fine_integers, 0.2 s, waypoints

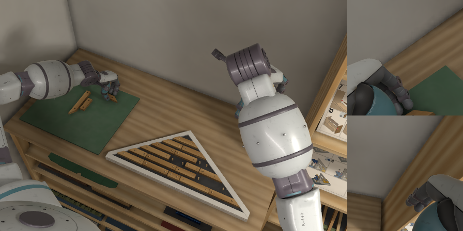R 716 60 568, 0 0 -100, 100 0 0, 119, tips 21 -14 152, 30 130 154, 6 130 155. L 620 770 35, -2 0 -100, -92 -40 1, 25, tips 21 -36 153, 34 -81 155, 10 -81 155. Base. Camera 54 -342 1391, 41 48 -78, 78 -62 3
71626,6022,56790,-22198,-22197,-32,11900,2129,-1358,15191,2995,12957,15361,574,13026,15452,62025,77036,3460,26210,-17206,-243,2485,2147,-3558,15307,3378,-8068,15460,957,-8098,15472,0,0,0

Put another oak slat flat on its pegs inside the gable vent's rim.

71623,6019,56827,-22196,-22195,-32,11900,2124,-1353,15192,2996,12954,15362,572,13023,15453,62029,77036,2760,26216,-17220,-220,2485,2165,-3593,15313,3375,-8014,15458,954,-8095,15469,0,-2,-1
